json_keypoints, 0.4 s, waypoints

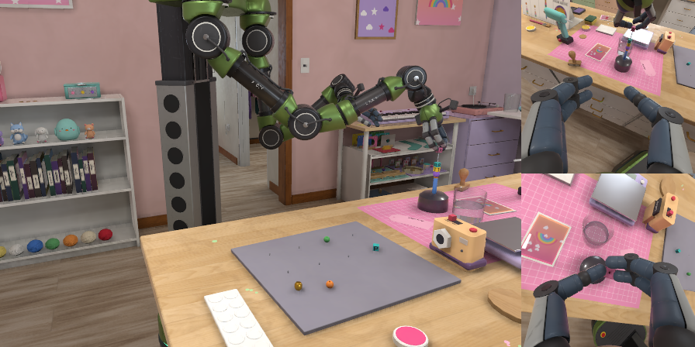R 755 -80 186, 31 -50 -81, -46 -82 33, 3, tips 0 -11 129, 12 6 129, -12 13 131. L 538 137 226, 75 -43 -50, -50 -87 0, 44, tips 0 31 145, 12 -30 146, -12 -30 146. Base. Camera 635 -1369 467, -31 91 -28, 95 32 -2
{"right": {"points": [717.2, -20.4, 283.2, 760.1, -70.6, 182.4, 749.4, -89.8, 190.0], "thumb": [0.0, -11.1, 129.4], "index": [11.5, 5.6, 129.0], "middle": [-11.5, 13.0, 131.0]}, "left": {"points": [448.0, 189.3, 285.9, 522.0, 109.4, 226.1, 554.1, 165.2, 226.0], "thumb": [0.0, 31.4, 145.1], "index": [11.5, -30.1, 146.3], "middle": [-11.5, -29.9, 146.4]}, "base": [0.0, 0.0, 0.000]}

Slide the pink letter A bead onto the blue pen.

{"right": {"points": [716.9, -20.6, 270.8, 759.2, -72.2, 170.5, 750.0, -88.6, 177.1], "thumb": [0.0, -7.7, 127.5], "index": [11.5, 5.4, 128.8], "middle": [-11.5, 6.3, 127.5]}, "left": {"points": [448.0, 189.4, 285.8, 522.1, 109.7, 226.0, 554.2, 165.3, 226.0], "thumb": [0.0, 31.5, 145.1], "index": [11.5, -30.5, 146.2], "middle": [-11.5, -30.4, 146.4]}, "base": [0.1, 0.1, 0.000]}
